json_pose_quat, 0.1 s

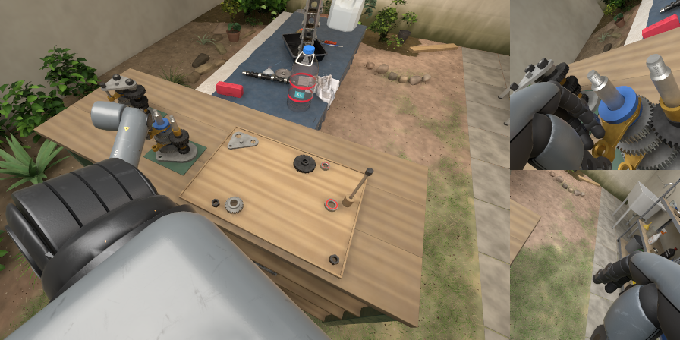R 486 -380 331, 0 0 -100, 100 0 0, 96, tips 17 -13 122, 29 106 123, 6 107 125, -18 107 121. L 261 730 155, 8 8 -99, -52 -84 -11, 19, tips 16 -29 123, 25 -67 124, 6 -63 124, -14 -43 56. Base. Head 43 54. Camera 104 50 721, 43 40 -81, 68 -73 0
{"right": {"position": [0.486, -0.380, 0.331], "rotation": [0.000, 0.707, 0.707, 0.000], "gripper": 0.096, "thumb": [0.017, -0.013, 0.122], "index": [0.029, 0.106, 0.123], "middle": [0.006, 0.107, 0.125], "ring": [-0.018, 0.107, 0.121]}, "left": {"position": [0.261, 0.730, 0.155], "rotation": [0.048, -0.960, 0.274, -0.027], "gripper": 0.019, "thumb": [0.016, -0.029, 0.123], "index": [0.025, -0.067, 0.124], "middle": [0.006, -0.063, 0.124], "ring": [-0.014, -0.043, 0.056]}, "base": [0.000, 0.000, 0.000], "head": [0.752, 0.941]}

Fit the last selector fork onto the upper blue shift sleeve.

{"left": {"position": [0.254, 0.728, 0.171], "gripper": 0.031, "thumb": [0.017, -0.022, 0.123], "index": [0.025, -0.071, 0.124], "middle": [0.006, -0.070, 0.124], "ring": [-0.014, -0.041, 0.061]}}
